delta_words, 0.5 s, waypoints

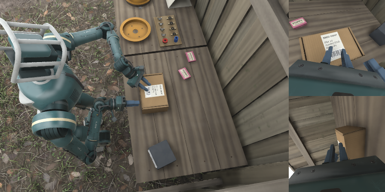R -39 1052 411, 97 22 12, -22 98 -4, 14. L 20 1041 511, 67 68 -29, -40 1 -92, 28. Base. Camera 1171, 0 92 40, 100 0 0

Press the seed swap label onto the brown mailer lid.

R right 6 up 62 away 10 tipaway 0 open 56 L left 49 up 41 away 76 tipnear 2 ccw 8 tipright 5 open 42 B500500500
